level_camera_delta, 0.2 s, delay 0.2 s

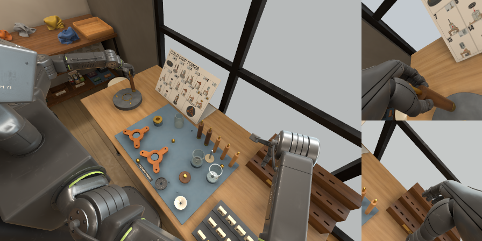R 306 485 254, 0 100 0, 66 0 76, 81, tips 13 -10 103, 18 89 104, 3 90 105, -11 90 102, -24 88 86. L -298 668 871, 0 100 0, -44 0 -90, 19, tips 13 -24 104, 19 -55 106, 6 -55 106, -9 -36 47, -18 -35 43. Base. Camera 820, 2 78 62, 100 -3 0

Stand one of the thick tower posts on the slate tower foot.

R500500500500500500500 L499501500499548500485t500487497i499507498m500508497r500500500l501501501 B500500500
